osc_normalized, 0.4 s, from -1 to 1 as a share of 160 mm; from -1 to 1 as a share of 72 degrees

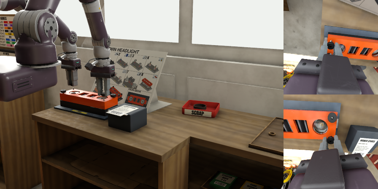R 457 -174 112, 0 0 -100, 5 -100 0, 23. L 562 65 111, 1 -1 -100, -23 -97 1, 23. Base. Camera -675 -857 470, 88 39 -27, 40 -92 -1

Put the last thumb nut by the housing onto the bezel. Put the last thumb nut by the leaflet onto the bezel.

[-0.014, -0.007, -0.074, 0.000, 0.000, 0.000, 1.00, -0.002, -0.009, -0.077, 0.000, 0.000, 0.000, 0.99, 0.000, 0.000, 0.000]
